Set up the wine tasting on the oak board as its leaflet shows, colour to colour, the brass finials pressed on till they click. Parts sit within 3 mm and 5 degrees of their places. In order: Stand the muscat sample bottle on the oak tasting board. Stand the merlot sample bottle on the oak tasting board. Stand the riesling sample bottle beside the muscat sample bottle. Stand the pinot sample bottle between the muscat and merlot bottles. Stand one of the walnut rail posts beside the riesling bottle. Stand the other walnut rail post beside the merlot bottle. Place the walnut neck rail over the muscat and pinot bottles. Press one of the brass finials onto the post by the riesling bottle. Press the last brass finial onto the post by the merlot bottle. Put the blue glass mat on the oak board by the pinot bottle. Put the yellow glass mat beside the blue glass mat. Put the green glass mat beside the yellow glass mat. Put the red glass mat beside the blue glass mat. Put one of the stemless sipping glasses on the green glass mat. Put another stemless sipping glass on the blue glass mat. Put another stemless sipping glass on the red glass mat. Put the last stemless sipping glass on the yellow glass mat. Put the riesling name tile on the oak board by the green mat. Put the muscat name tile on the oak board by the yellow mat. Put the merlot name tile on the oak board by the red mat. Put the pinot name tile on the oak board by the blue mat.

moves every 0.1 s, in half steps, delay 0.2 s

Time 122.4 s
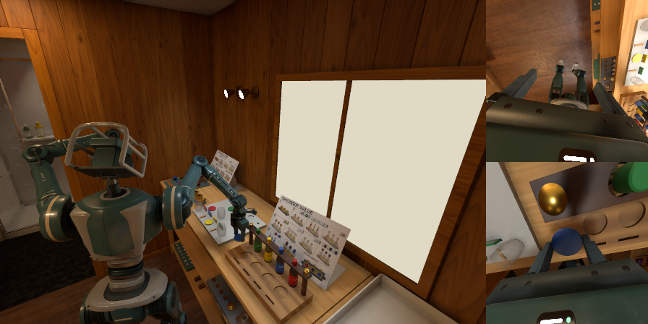C520 R499700485499600500554500416056e450611527 L335620526501600500599499516110e278579478

R554516404498498501500
R559516408
R564516414
R572518419499498498500
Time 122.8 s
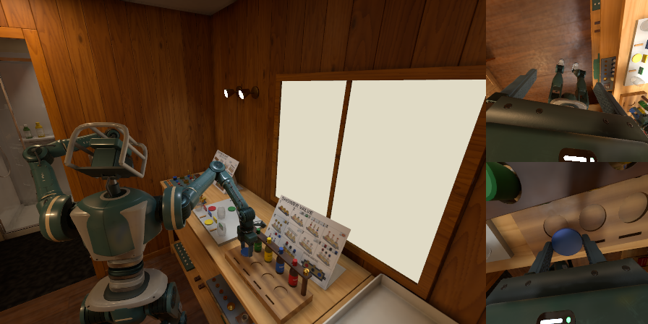C520 R509704463498600499555500416056e474617518 L335620526501600500599499516110e278579478

R575520424
R572524432
R553526452500500500500
R533526473
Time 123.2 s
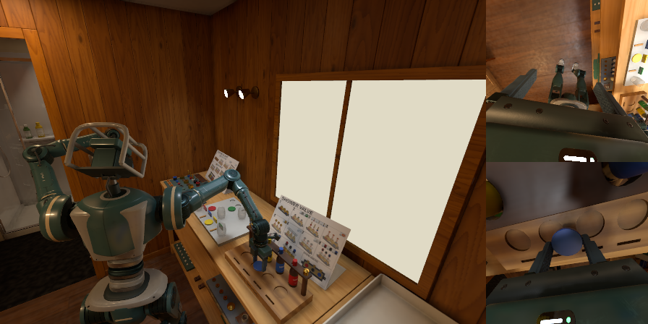C520 R524708446498600499555500417056e492623504 L335620526501600500599499516110e278579478

R515516490
hold
hold
hold
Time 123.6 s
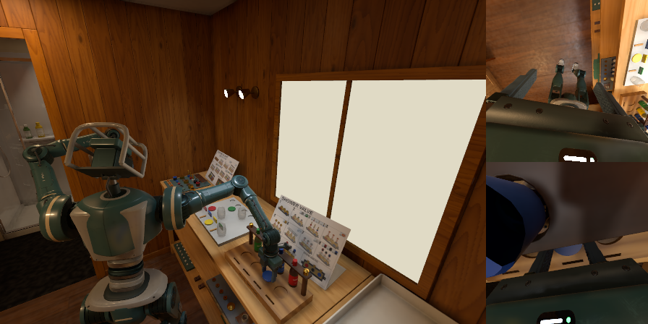C520 R530713440498600499556500417056e496625499 L335620526500600500599500516110e278579478

hold
R497506502499500498500
R494512501
R496514500
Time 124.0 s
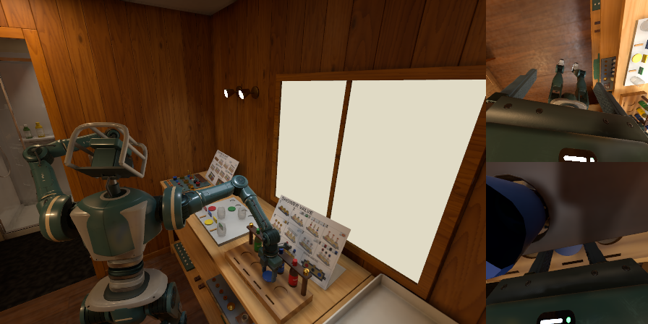C520 R530713440499600499556499417056e496625499 L335620526500600500599500516110e278579478

R498512501
R500508500
R500502500
hold
